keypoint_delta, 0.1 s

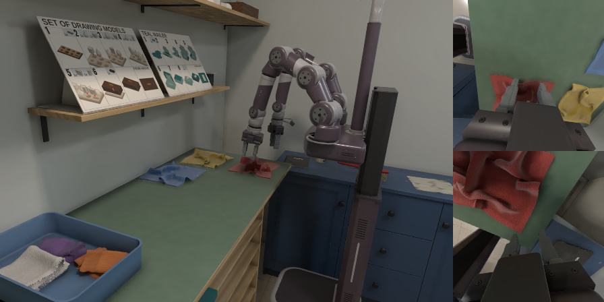R 295 492 1750, -2 100 1, -28 -2 96, 42. L 136 482 1511, -10 99 8, -93 -12 35, 42. Base. Camera 1463, 1 29 96, 100 -5 0

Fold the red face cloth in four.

R504505494508501505492500498 L521506505505503499505500499 B500500500
